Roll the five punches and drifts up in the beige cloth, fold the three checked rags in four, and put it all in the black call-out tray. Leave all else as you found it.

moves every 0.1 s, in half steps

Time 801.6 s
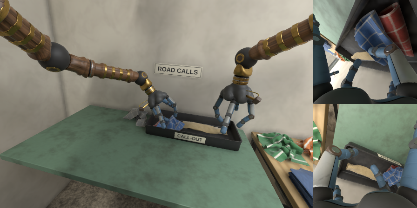C522 R588583408500600500418500557058t500461679i646500658m500539679r354500658e619460322 L524603452565574483428567518036t500527679i644500659m500472679r354500658e401521399

hold
hold
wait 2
L496488496500500502500
L494476498502500506500
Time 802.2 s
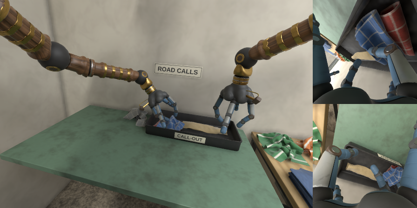C522 R588583408500600500418500557058t500461679i646500658m500539679r354500658e619460322 L524602452564575483428567518036t500527679i644500659m500472679r354500658e401521399

L486464499504500508500
L480456499503500512500
L476452499503500516500e491452526
L474456497505502518500e494446528
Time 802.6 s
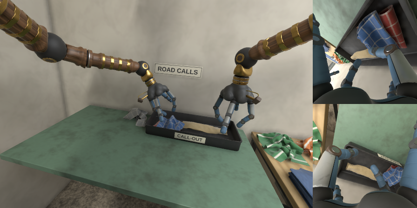C522 R588583408500600500418500557058t500461679i646500658m500539679r354500658e619460322 L520592452556582486421558520036t500527679i644500659m500472679r354500658e396513404

L472458494505502520500e499446526
L470458494505500524500
L464462492507500524500
L461466490507500524500
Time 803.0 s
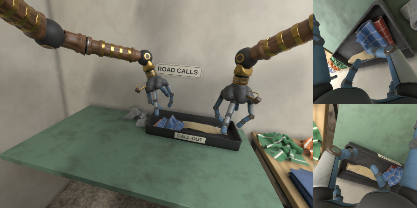C522 R588583408500600500418500557058t500461679i646500658m500539679r354500658e619460322 L513585451541591490412542523036t500527679i644500659m500472679r354500658e393501409

L458470492505500524500
L456476492505502524500
L455484489505506524500e509458513
L452492491507508522500e505462510
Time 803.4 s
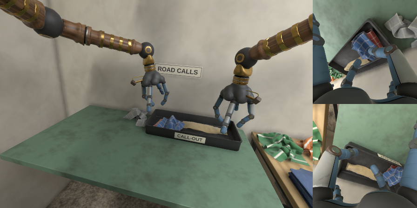C522 R588583408500600500418500557058t500461679i646500658m500539679r354500658e619460322 L502581449524597494407524526036t500527679i644500659m500472679r354500658e392491412

L452496493507510518500e504472508
L448498493505512518500
L450498493505512516500
L450500493505512516500
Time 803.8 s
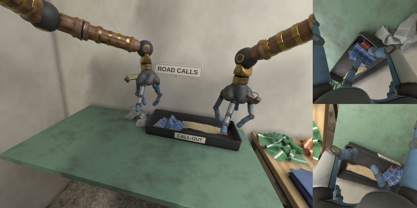C522 R588583408500600500418500557058t500461679i646500658m500539679r354500658e619460322 L491581448511599497407511535036t500527679i644500659m500472679r354500658e389485413

L450498495503510514500
L450498495503508514500
L460500496503508512500e498486502
L474498497504506508500e502488502
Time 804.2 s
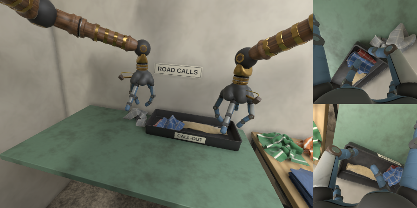C522 R588583408500600500418500557058t500461679i646500658m500539679r354500658e619460322 L482581448501600500409501541036t500527679i644500659m500472679r354500658e386482413

L486498497e506492502
Le506500500
hold
hold
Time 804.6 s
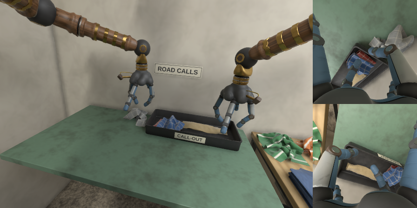C522 R588583408500600500418500557058t500461679i646500658m500539679r354500658e619460322 L481581448500600500409500541036t500527679i644500659m500472679r354500658e386480414

L490498503500506500500t500503500m500498500
L479498511500512500500t500505500m500495500
L467500520500518500500t500505500
L458504528500526500500
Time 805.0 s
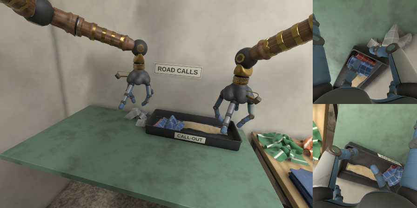C522 R588583408500600500418500557058t500461679i646500658m500539679r354500658e619460322 L476581451500600500414500551045t500532679i644500659m500468679r354500658e383480413

L456506530500530500500
L458508532500530500500e488502497
L462510532500530500500e492502498
L466512530500530500500e502506500
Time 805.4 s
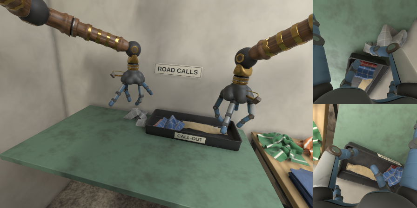C522 R588583408500600500418500557058t500461679i646500658m500539679r354500658e619460322 L468583459500600500429500570046t500533679i644500659m500467679r354500658e379480413

L468514532500530500500
L470516532500530500500
L474522533500528500500
L478526535502526500500
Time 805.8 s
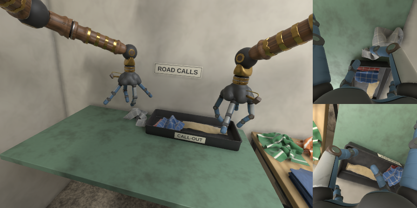C522 R588583408500600500418500557058t500461679i646500658m500539679r354500658e619460322 L462588466500600499447501584046t500533679i644500659m500467679r354500658e379483412

L480532535502526500500
L484534533502524500500
L488538529502522500500e532524500
L490536528502522500500e534522500
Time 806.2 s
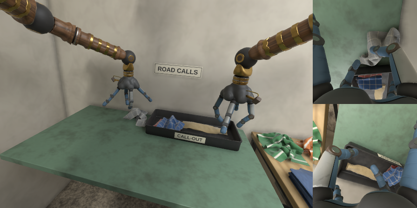C522 R588583408500600500418500557058t500461679i646500658m500539679r354500658e619460322 L459595473500600499461501592046t500533679i644500659m500467679r354500658e383487412

L495528522502516500500e530522498
L497520514500510500500e528516498
L498510506
L498502500502502500500
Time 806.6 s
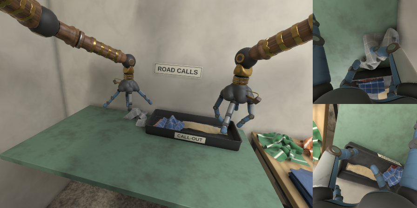C522 R588583408500600500418500557058t500461679i646500658m500539679r354500658e619460322 L459600477500600499470501595046t500533679i644500659m500467679r354500658e387490412

hold
hold
L498502502500498498500
L500510504
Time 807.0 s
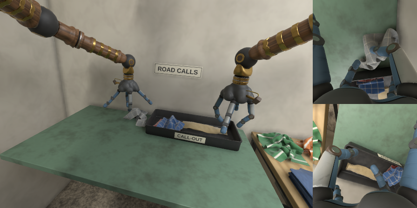C522 R588583408500600500418500557058t500461679i646500658m500539679r354500658e619460322 L459601478500600499470501595046t500533679i644500659m500467679r354500658e387490412

L504518506502496500500
L506524506502494500500
L504528506500494500500
L502528504502494500500
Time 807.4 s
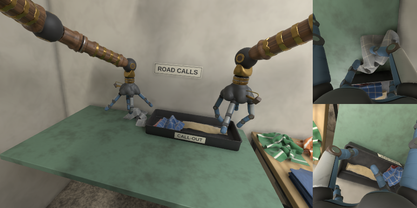C522 R588583408500600500418500557058t500461679i646500658m500539679r354500658e619460322 L460607480500600499466501594046t500533679i644500659m500467679r354500658e392494411

L500528502
L498528500
L500528502
L500528500
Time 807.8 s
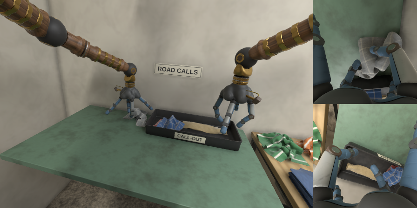C522 R588583408500600500418500557058t500461679i646500658m500539679r354500658e619460322 L461614480500600500465500594046t500533679i644500659m500467679r354500658e395499410

L498522498
L498514498
L498506498
hold
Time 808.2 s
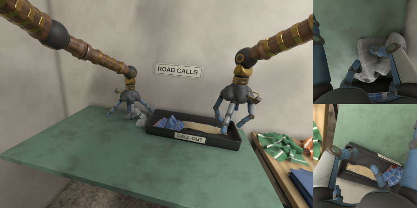C522 R588583408500600500418500557058t500461679i646500658m500539679r354500658e619460322 L461617480500600500465500594046t500533679i644500659m500467679r354500658e397501409

hold
L498498498500500498500
hold
Lt500497500i502500498m500503500
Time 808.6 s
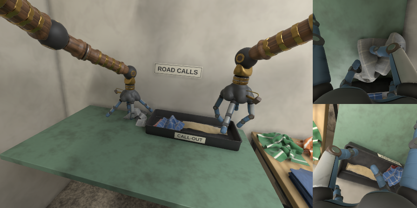C522 R588583408500600500418500557058t500461679i646500658m500539679r354500658e619460322 L461617480501600500465500594046t500533679i644500659m500467679r354500658e397501409

Lt500495500m500505500
Lm500505500
Lt500495500m500506500
Lt500495500m500506500
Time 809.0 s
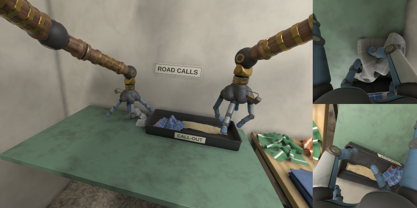C522 R588583408500600500418500557058t500461679i646500658m500539679r354500658e619460322 L461617480501600500465500594034t500527679i643500660m500473679r354500658e397501409

Lt500495500m500506500
Lt500495500m500506500
Lt500495500m500506500
Lt500495500m500506500
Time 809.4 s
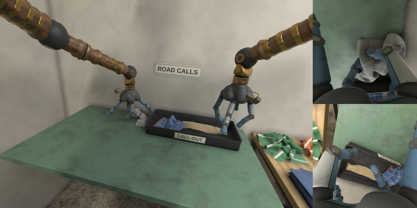C522 R588583408500600500418500557058t500461679i646500658m500539679r354500658e619460322 L461617480501600500465500594021t500521679i643500660m500479680r354500658e397501409

Lt500495500m500506499
Lt500495500m500507499
Lt500495500m500506500
Lt500495500m500505500
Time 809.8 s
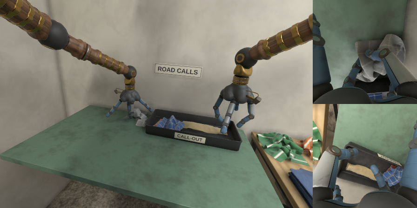C522 R588583408500600500418500557058t500461679i646500658m500539679r354500658e619460322 L461617480501600500465500594009t500515679i643500660m500486679r354500658e397501409

Lt500495500m500506500
Lt500495500m500506500
Lt500494500m500506500
Lt500494500m500508501
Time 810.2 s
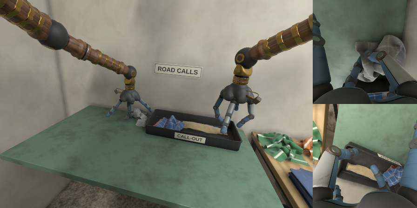C522 R588583408500600500418500557058t500461679i646500658m500539679r354500658e619460322 L461617480501600500465500594001t500510680i643500660m500490681r354500658e397501409

Lt500492499m500508499
Lt500491499
Lt500491495i502500498m500515493r502500502
Lt500486491i498500502m500521490r507500506
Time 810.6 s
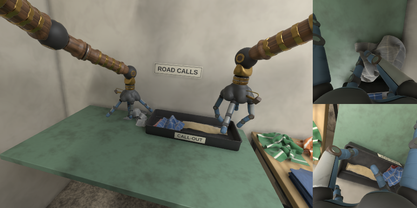C522 R588583408500600500418500557058t500461679i646500658m500539679r354500658e619460322 L461617480501600500465500594000t500510683i643500661m501492683r355500658e397501409

Lt500483489i493500505m499525487
Li491500507r508500506
Li492500506r508500506
Li496500503r508500506
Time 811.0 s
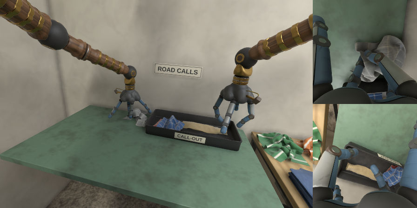C522 R588583408500600500418500557058t500461679i646500658m500539679r354500658e619460322 L461617480501600500465500594000t500511682i630500670m501492683r364500666e397501409

Li499500501r508500505
Lr508500505
Lr508500505
Li499500500r508500505
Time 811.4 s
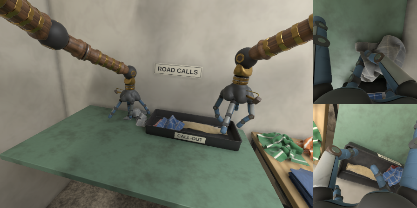C522 R588583408500600500418500557058t500461679i646500658m500539679r354500658e619460322 L461617480501600500465500594000t500511682i630500670m501492683r374500672e397501409

Rt500499500m500501500 L496496498r508500504
R496496496500502502500 L494486498i499500501e508490504
R494496494500504504500 L490472497i495500503
R491496489500504506500 L486454493r504500502
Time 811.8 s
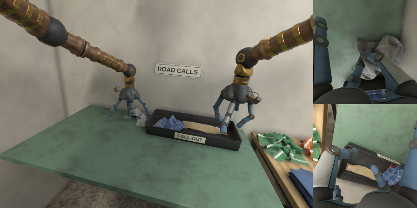C522 R588582407499600500418499558059t500460679i646500658m500539679r354500658e619460321 L460614480501600501465500594000t500511682i628500671m501492683r381500675e395498410

R487494487502504506500 L483442489i497500501
R485494487502506506500 L485436487500500502500i498500501
R485494485502506508500t500498500m500502500 L487436485i498500501
R483494487502506508500t500495500m500505500 L489436483498498500500i495500502r501500500e474466505
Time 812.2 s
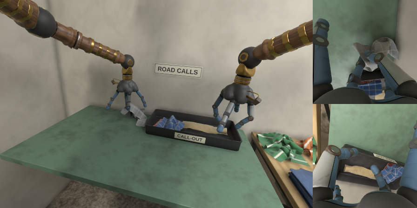C522 R585582405493600501421494561060t500460679i646500658m500540679r354500658e621461317 L457601478500600501465499594000t500511682i624500674m501492683r384500677e385491411

R483494487501508510500 L489436481498496498500i497500502e472462504
R481494487501510514500 L489438479500496496500i497500501e464466500
R479494487501510516500 L487440475500494494500i497500501e460470498
R477494487501510518500 L487440473500492494500i499500500
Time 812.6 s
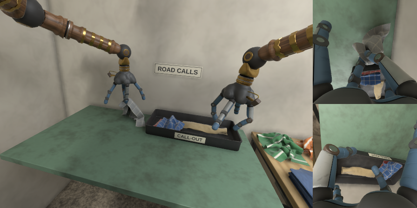C522 R580581402482598503427485567069t500455679i646500658m500544679r354500658e623463312 L455586473503600502461499592000t500511682i618500676m501492683r385500677e375482411

R475492489501510516500 L488440471502492494500i497500501
R475492489501510516500e505520482 L488444469500494496500
R473494488501510514500e503520488 L488444469500494496500i497500501
R475494489501510514500e503520488 L490444469500494496500
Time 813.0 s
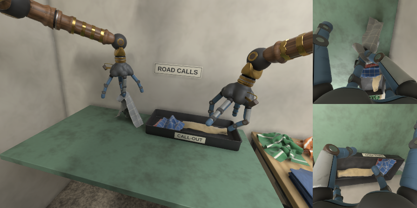C522 R574579400472596505435477572069t500455679i646500658m500544679r354500658e625467306 L453573466506600504456499590000t500511682i616500677m501492683r385500677e364475409

R473494488501510514500 L490442467500496496500
R473494488501508514500 L488444465500496494500e467468490
R471492486501508514500 L486444465500494494500e470468490
R471494486501508514500 L488446465500494496500
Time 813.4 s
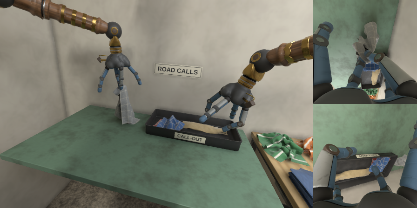C522 R568578398462592508443469576069t500455679i646500658m500544679r354500658e626470301 L451561459509599506452499588000t500511682i615500677m501492683r385500677e355468406

R471494488501510514500 L490446465502494496500
R471496488499512516500 L488448463500492494500
R469494486497512518500 L490446461500490494500
R467496484497512518500 L492448461500490494500e473476486
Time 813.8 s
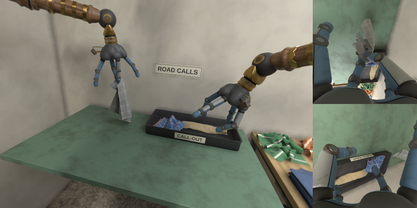C522 R561577395452587511454464581069t500455679i646500658m500544679r354500658e627476296 L449549451513599509446500584000t500511682i615500677m501492683r385500677e347463402

R467496484495512518500e498522494 L494448460500488492500e475474487
R469496486493512518500e499526490 L498448458498488492500e477478487
R469496486495512516500 L500450458498488494500
R467498486495512516500 L502452456498488494500
